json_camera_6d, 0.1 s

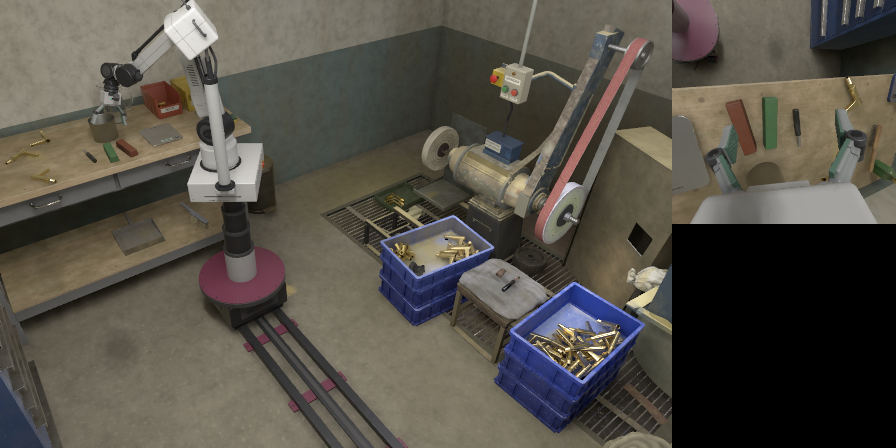R -1074 -469 2428, -20 93 31, -67 10 -73, 126. Base. Camera 2179, 1 -80 -60
{"arm": {"position": [-1.074, -0.469, 2.428], "rotation": [0.711, 0.356, -0.606, -0.675, 0.105, -0.731], "gripper": 0.126}, "base": [0.000, 0.000, 0.000]}

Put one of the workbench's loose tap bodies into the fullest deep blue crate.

{"arm": {"position": [-1.100, -0.470, 2.440], "rotation": [0.837, 0.349, -0.420, -0.512, 0.231, -0.827], "gripper": 0.126}, "base": [0.000, 0.000, 0.000]}
